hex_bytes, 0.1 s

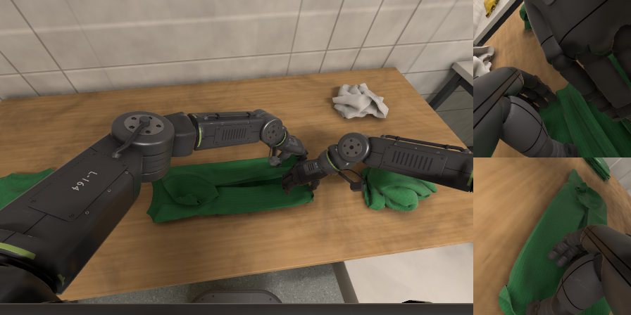R 179 591 297, 0 100 0, -100 0 -6, 54, tips 13 6 105, 18 73 105, 3 73 105, -11 73 102, -23 75 92. L 164 592 391, 0 100 0, -98 0 -21, 54, tips 12 -6 104, 18 -73 105, 3 -73 105, -11 -73 102, -23 -75 92. Base. Head 0 55. Camera 1423, 0 82 57, 100 0 0

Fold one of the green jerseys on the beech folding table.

7FF80C80F80080080052A8008008008008008008008008008008008008008008007FE7FF80D800800800533800800800800800800800800800800800800800800800800800800800800
